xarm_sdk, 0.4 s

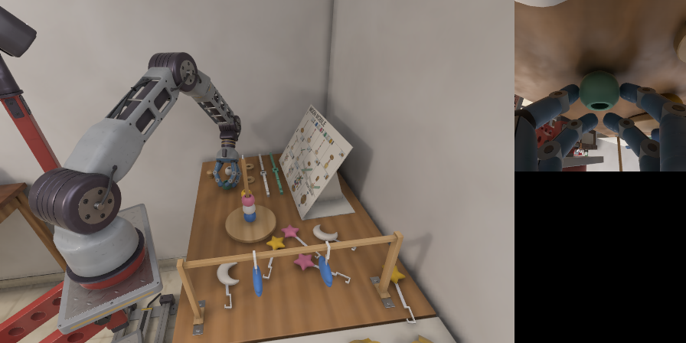R 698 287 783, -39 -51 -77, 79 -61 0, 40, tips 18 -28 147, 18 28 147, -18 10 147, -18 -11 147. Base. Camera 457 -575 1382, 35 77 -53, 89 -45 -8
arm.set_servo_cartesian([697.7, 287.5, 783.4, -180.0, 40.0, 52.6])
arm.set_gripper_position(272)
arm.move_thumb(18.4, -28.4, 147.1)
arm.move_index(18.4, 27.9, 147.0)
arm.move_middle(-18.4, 10.5, 146.8)
arm.move_ring(-18.4, -10.6, 146.7)
base.move(0.0, 0.0, 0.0)

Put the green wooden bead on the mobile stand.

arm.set_servo_cartesian([697.7, 287.5, 783.4, -179.9, 39.9, 52.6])
arm.set_gripper_position(198)
arm.move_thumb(18.3, -20.4, 145.1)
arm.move_index(18.4, 17.9, 144.0)
arm.move_middle(-18.4, -0.3, 142.8)
arm.move_ring(-18.4, -0.9, 142.8)
base.move(-0.1, -0.1, 0.0)
